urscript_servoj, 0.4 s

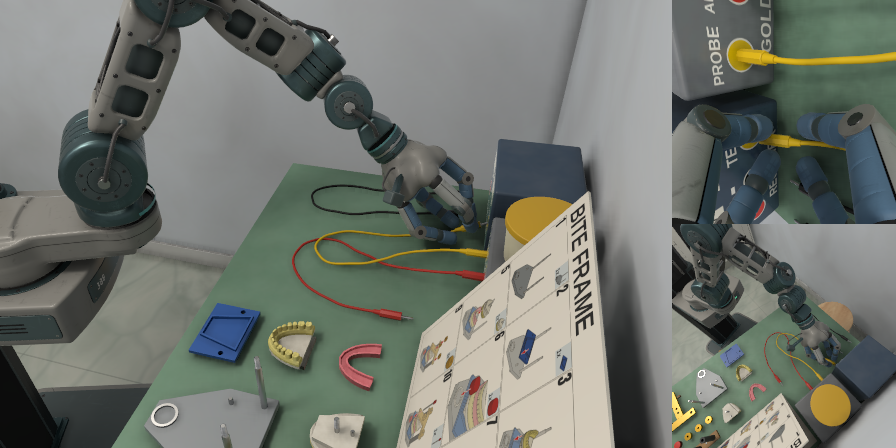R joints -6 -10 23 116 22 2 -111, 742 33 37, 67 -20 -72, -29 82 -49, 37, tips 0 -27 158, 29 0 159, 0 29 159, -18 0 157. Torso joints 523. Base. Camera 533 -683 607, 1 78 -62, 100 -3 -2
servoj([-0.0969, -0.1751, 0.3997, 2.0169, 0.3756, 0.0372, -1.9442])
rq_move(196)
set_thumb([0.000, -0.027, 0.158])
set_index([0.029, 0.000, 0.159])
set_middle([0.000, 0.029, 0.159])
set_ring([-0.018, 0.000, 0.157])
set_torso([0.523])
set_base([0.000, 0.000, 0.0000])

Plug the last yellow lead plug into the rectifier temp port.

servoj([-0.1141, -0.1818, 0.4185, 2.0805, 0.4234, -0.0919, -1.8973])
set_index([0.030, 0.000, 0.157])
set_middle([0.000, 0.030, 0.158])
set_base([0.000, 0.000, 0.0003])
